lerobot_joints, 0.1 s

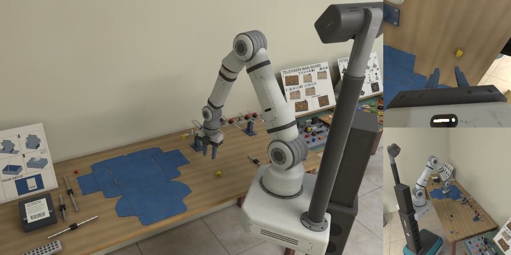R joints 25 28 131 1 21 77, 415 -162 117, 0 0 -100, -98 21 0, 38. Torso joints 548. Base. Camera -7 1073 1003, 33 -80 -49, -92 -40 2
{"j1.pos": 24.7, "j2.pos": 28.2, "j3.pos": 131.0, "j4.pos": 0.5, "j5.pos": 20.6, "j6.pos": 77.1, "grip.pos": 34, "t1.pos": 547.7, "forward.pos": 0.0, "left.pos": 0.0, "turn_left.pos": 0.0}

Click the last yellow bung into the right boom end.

{"j1.pos": 26.8, "j2.pos": 28.7, "j3.pos": 133.5, "j4.pos": 0.5, "j5.pos": 17.5, "j6.pos": 87.5, "grip.pos": 34, "t1.pos": 547.7, "forward.pos": -0.1, "left.pos": 0.0, "turn_left.pos": 0.0}
